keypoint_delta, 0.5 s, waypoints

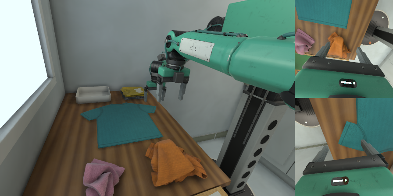R 76 377 827, 1 100 0, -94 1 -33, 110. L 109 222 514, 1 100 0, 94 -1 34, 88. Base. Camera 1227, 3 41 91, 100 -8 0

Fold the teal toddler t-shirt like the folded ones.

R501509499464500488534499513 L492559512465501489535501514 B500500500
